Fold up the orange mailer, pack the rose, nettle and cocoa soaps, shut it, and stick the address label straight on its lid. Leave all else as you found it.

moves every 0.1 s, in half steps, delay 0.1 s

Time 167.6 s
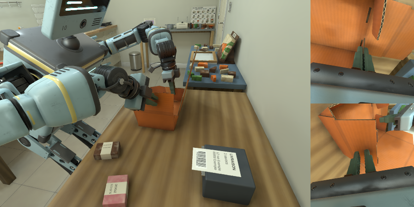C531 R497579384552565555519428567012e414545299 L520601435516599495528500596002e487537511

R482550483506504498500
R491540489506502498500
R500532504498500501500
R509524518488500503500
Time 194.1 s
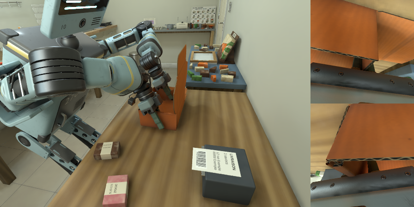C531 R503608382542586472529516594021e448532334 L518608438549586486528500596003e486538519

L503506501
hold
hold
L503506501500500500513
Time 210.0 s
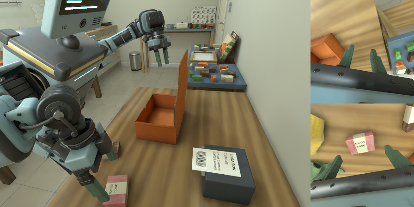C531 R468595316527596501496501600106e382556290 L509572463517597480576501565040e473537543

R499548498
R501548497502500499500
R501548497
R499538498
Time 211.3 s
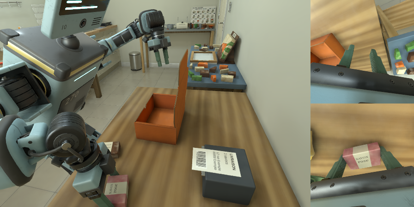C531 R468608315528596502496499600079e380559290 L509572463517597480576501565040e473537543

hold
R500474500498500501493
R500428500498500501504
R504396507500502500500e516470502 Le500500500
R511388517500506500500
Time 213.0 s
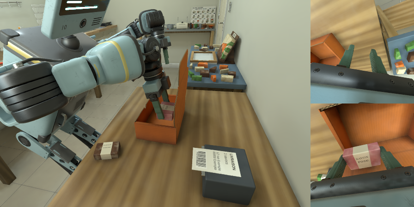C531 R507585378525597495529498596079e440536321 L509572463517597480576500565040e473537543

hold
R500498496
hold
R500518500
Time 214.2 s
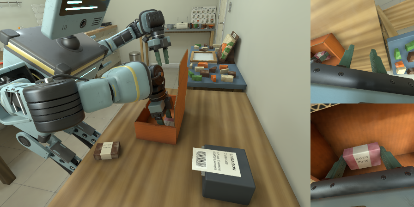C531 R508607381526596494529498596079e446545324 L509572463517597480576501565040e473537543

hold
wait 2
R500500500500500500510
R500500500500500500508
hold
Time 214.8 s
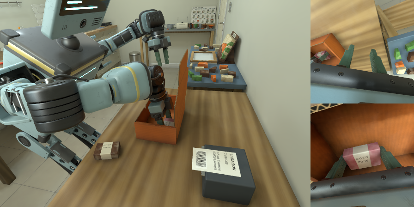C531 R508607381526596494529498596083e446545324 L509572463517597480576501565040e473537543

hold
R500476500
R500434500
R499402498e489452505
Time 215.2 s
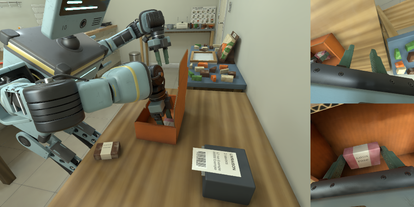C531 R508603381526596494529498596087e446543324 L509572463517597480576501565040e473537543

R497394495e484444505
R482416471
R457454430
R441484400
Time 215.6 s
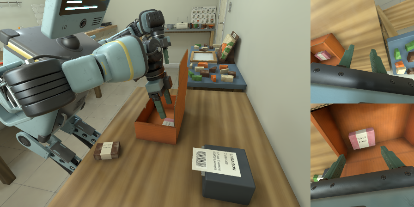C531 R506585378526596494528498596087e442535323 L509572463517597480576501565040e473537543

R435496392
R428500396499498503500e405516426
R420500409499494506500e401516435
R403500439500484512500e410518449
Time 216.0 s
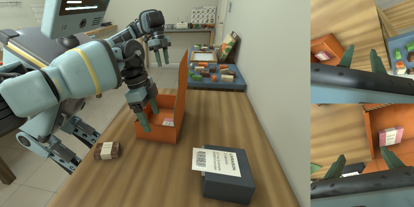C531 R493583356526596494528498596087e423538306 L509572462517597480576501565040e473537543

R384502482502472522500e430518464
R374504515504464528500e448512479
R374508529503462531500e460508485
R402526525502470525500e475512490
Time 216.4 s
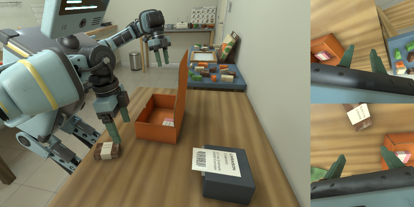C531 R469583349514599499510500600087e407542297 L509572463517597480576501565040e473537543

R447558513501484516500e490522492
R480560506501494509500e498522494
R495532503e501510497
hold
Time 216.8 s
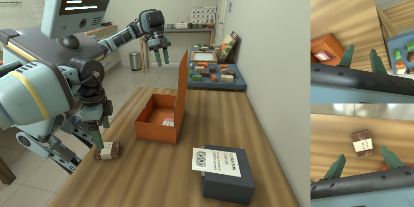C531 R455593352501600500495500600087e403546294 L509572463517597480576501565040e473537543

hold
hold
R500528500500500500495
R501558502
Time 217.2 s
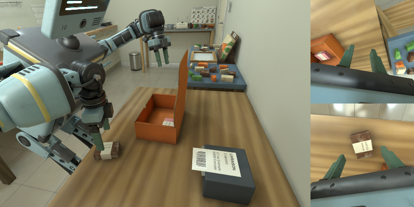C531 R455594352501600500495500600087e403546295 L509572463517597480576501565040e473537543

R499568503
R499562503502498499500
R498538501
hold
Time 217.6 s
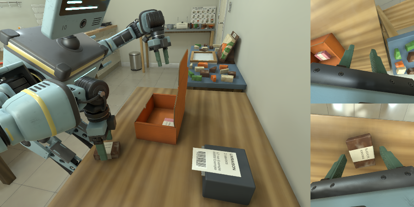C531 R455607353501600501495499600082e404551294 L509572463517597480576501565040e473537543

R500500500
hold
R502500499500500500468
hold
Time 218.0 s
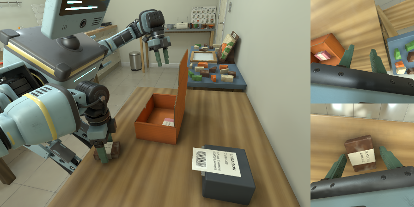C531 R455608353502600501494499600082e404552294 L509572463517597480576501565040e473537543

R500500500
hold
hold
hold
R500492500500500500493
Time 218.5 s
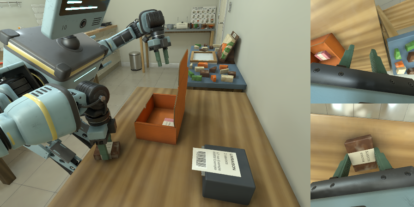C531 R455608353501600501494499600055e404552294 L509572463517597480576501565040e473537543

R500452500500500500504e497478502
R503410501500502500500e500460507
R515392497500504500500e506456510
R532398491500510500500e519462514
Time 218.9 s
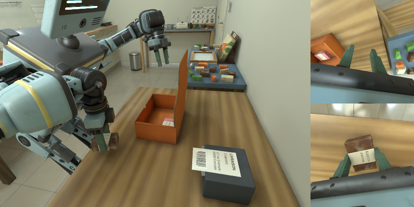C531 R455595353502600501495499600055e403547294 L509572463517597480576500565040e473536543

R574432481499524503500e541468519
R610472475499534503500e566478529
R627496483498538501500e579482537
R627504502499536498500e584484546
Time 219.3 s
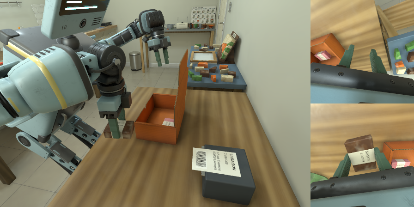C531 R473583349500600502514498599055e412540299 L509572463517597480576500565040e473537543

R602504548499524498500e589484557
R576506596499510498500e592484569
R557508622e586486575
R551508627e582488583
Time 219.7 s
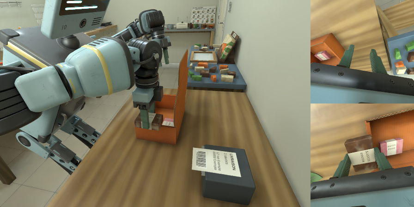C531 R493584363500600501529499596055e431537312 L509572463517597480576500565040e473537543

R551506627e578492592
R551508627e575496602
R548508626e565500605
R545504618e555504605
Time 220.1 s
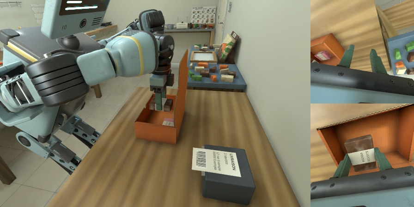C531 R504585390500600501528499596055e448535332 L509572463517597480576500565040e473537543

R529502574e532504568
R509502525e508496523
Re499498498
hold
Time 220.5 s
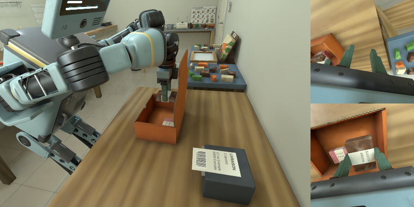C531 R508586404500600502528498596055e456535347 L509572463517597480576501565040e473537543

hold
R500534500
R498566501499502498500
R497580499
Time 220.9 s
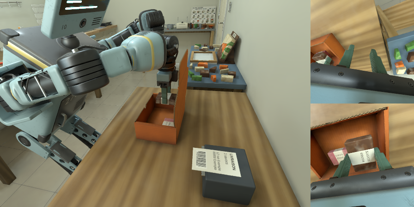C531 R508591404500600502529498596055e456536346 L509572463517597480576501565040e473537543

R498574501
R500562500e505526497
R500546500e504518500
R500524500e504510502
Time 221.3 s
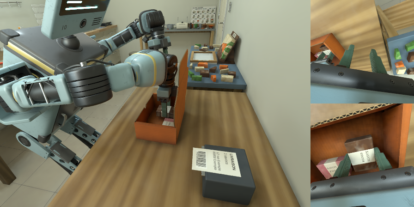C531 R508606404501600501529499596055e457544345 L509572463517597480576501565040e473537543

hold
hold
hold
R500500500500500500510
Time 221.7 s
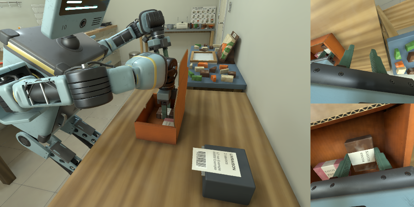C531 R508607404501600502529498596055e458545345 L509572463517597480576501565040e473537543

R500500500500500500508
hold
hold
R500492500 L491500504
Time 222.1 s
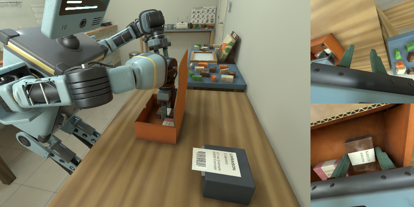C531 R508607404501600502529498596063e458545345 L509572463517597480576501565040e473537543

R500454500 L445500519500502500500
R499412498 L407500533500504500500e470518546
R494392494 L429500527500504500500e479520535
R490398480499500498500 L473502510e493508512
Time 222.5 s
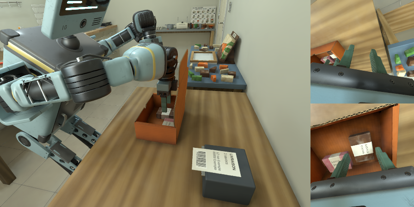C531 R508595403501600502529498596063e457541345 L497572467517596480577500564040e470538549

R479438438497500492500
R463476398495500489500e441478405
R453494378496500486500e427490390
R451498379496500486500e417498394
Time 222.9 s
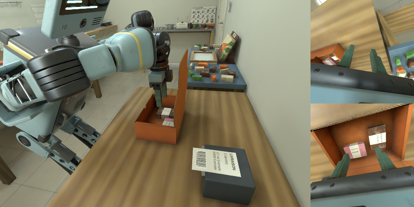C531 R502583388508600499529499596063e449533334 L495572467516597480577501563040e469539550

R451500379496500486500
R451500379494500487500
R455500379494500487500
R461500377494500487500e400524429
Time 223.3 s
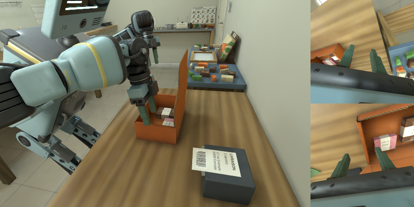C531 R492583361519598496529498596063e429535311 L495572467516597480577501563040e469539550

R481500374496500491500e409524444
R503498375498500494500
R528500377499504498500
R550500385498510501500
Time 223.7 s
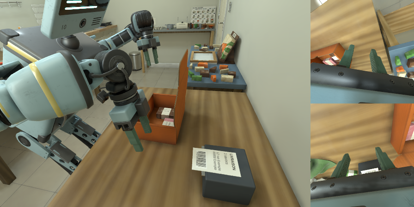C531 R490583333526596494529498596063e411541298 L495572467516597480577501563040e469539550

R581500412499520503500e547492522
R607500441501530502500
R609498466501532502500 L501500502
R599500477499530503500
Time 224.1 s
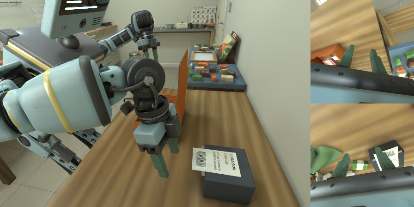C531 R509583316523597491545497589063e419541302 L495572467516597480577500563040e469539550

R586498483499526503500
R563498488500520500500
R543500493500514500500
R537500495500512500500
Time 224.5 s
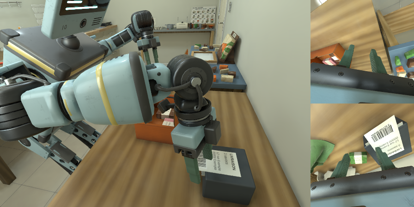C531 R524583312519597488559498580063e437541315 L495572467516597480577500563040e469539550

R536500496500510500500
R534500494500510500500
R533498493500510500500
R533498493500510500500
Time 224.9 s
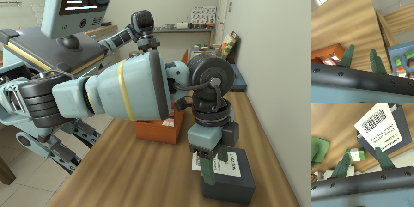C531 R532583310517598488566498576063e446542324 L495572467516597480577500563040e469539550

R526498495499508498500
hold
hold
hold
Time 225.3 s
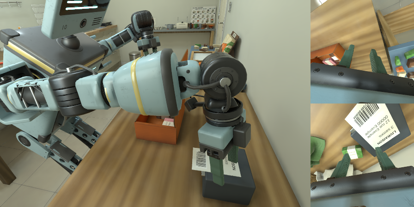C531 R536583310517598487569498573063e453544336 L495572467516597480577501563040e469539550

hold
B503497498
B512491492
B523483485
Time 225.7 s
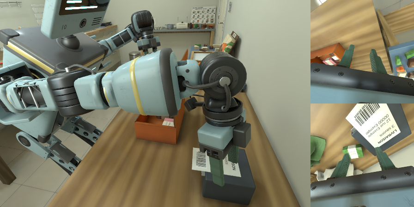C531 R536582308517598486569498572063e453544335 L496572466516597479578501563040e469539550

R505508492501500502500 B529478481
B528478483
B520485488
B508494495
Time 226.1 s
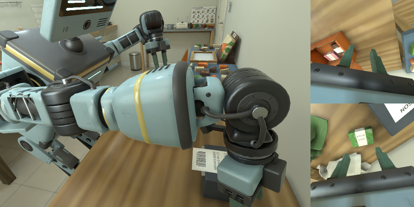C531 R539584288516598486573498569063e457544321 L507572447515597479581501559040e483539534

hold
hold
R500500500
hold
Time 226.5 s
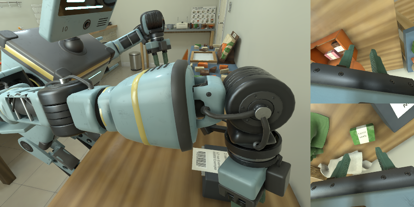C531 R538583287516598486573498568063e458544319 L507572447515597479581501559040e486539531

hold
hold
hold
hold
R500500500500500500540
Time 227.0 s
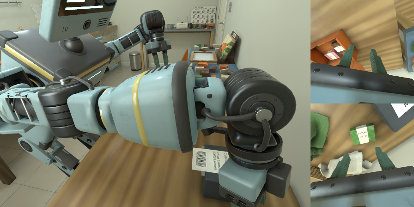C531 R538583287516598486573498568063e458544319 L507572447515597479581501559040e486539531

R500500500500500500540
R500500500500500500536
hold
hold
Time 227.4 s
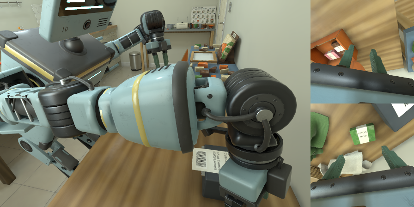C531 R539583287516598486573498568099e458544319 L507572447515597479581501559040e486539531

hold
R500506500
R501528502
R501548502
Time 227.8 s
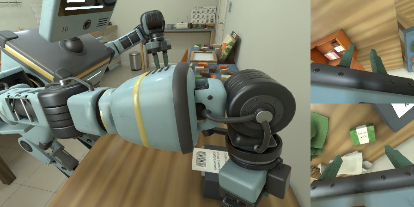C531 R539584287516598486573498568106e458544318 L507572447515597479581501559040e486539531

R502558503
R502560503
R503558505
R502558506
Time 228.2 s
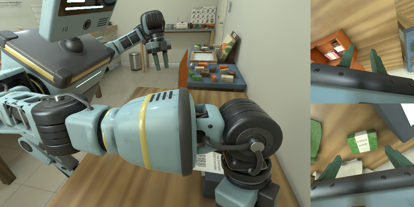C531 R539597288516598486573498568106e456550313 L507572447515597479581501559040e486539531

R502558506
R502552503500498500500
R501532502
hold
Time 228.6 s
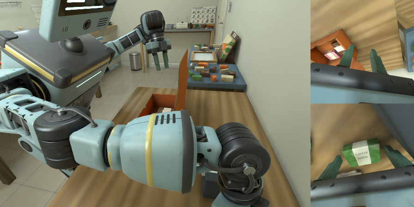C531 R540608289516598486573498569106e455556311 L507572447515597479581501559040e486539531

hold
hold
hold
R500500500501500502468
hold
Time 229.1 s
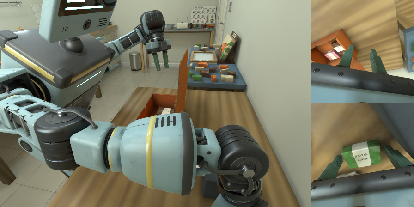C531 R540609289516598486573498569106e455556311 L507572447515597479581501559040e486539531

hold
hold
hold
hold
R500488500499500498493
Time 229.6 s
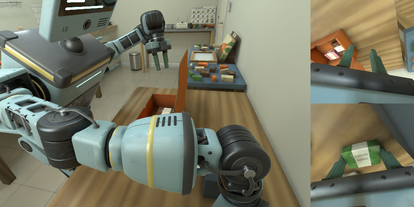C531 R540609289515598486573498569079e456556312 L507572447515597479581501559040e486539531

R500448500499500498504
R498406501e505450511
R488386508500496500500e492440503
R476398515501492502500e477446486
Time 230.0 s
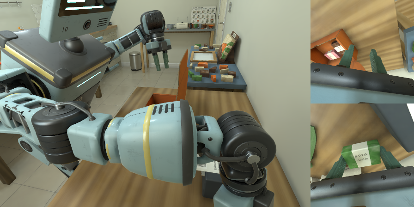C531 R539598289516598486573498569079e455551312 L507572447515597479581501559040e486539531

R465440523501488502500e455462460
R456480531500486500500e443478441
R451496534500486500500
R451496534503484501500
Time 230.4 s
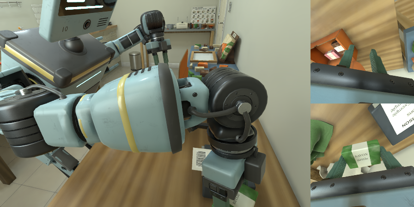C531 R532584294517598487566498575079e447542304 L507572447515597479581501559040e486539531

R442496542503480501500e444512450
R426500552501476502500
R414500558500472500500
R403500567503468501500
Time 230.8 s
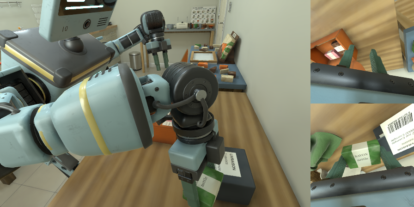C531 R519583303519598490555498584079e434543293 L507572447515597479581501559040e486539531

R398498578503466501500e428504463
R403500593501470502500e447494477
R417500608501478502500
R443500622501488502500
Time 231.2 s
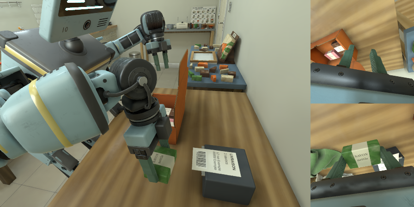C531 R497583319521597494534498594079e420544285 L507572447515597479581501559040e486540531

R465502630
R488504636e571472544
R505504637e587468561
R518506636e593472574
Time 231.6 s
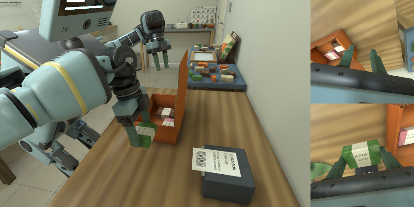C531 R488583346521598495529499596079e428540290 L507572447515597479581501559040e486539531

R526506633e593478585
R529508631e589486595
R529506622e574484593
R517504575e544494562
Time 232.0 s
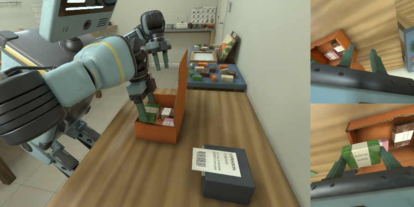C531 R493585375520598495529499596079e448535309 L507572447515597479581500559040e486539531

R506500525e513498520
R500500500
hold
R499504498
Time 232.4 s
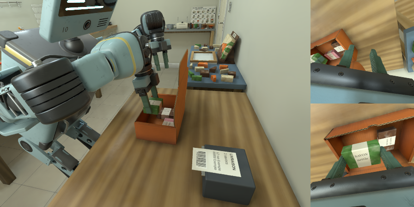C531 R494585385520598496529498596079e453534317 L507572447515597479581501559040e486540531

R499534498
R499566498
R496578498
R496574498
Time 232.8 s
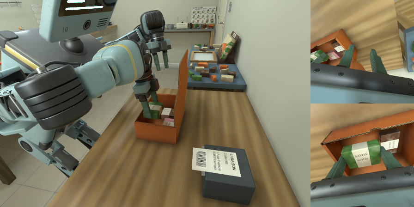C531 R494593385520598496529498596079e454538316 L507572447515597479581501559040e486539531

R497562499499500498500e507524500
R500548500
R500526500
hold
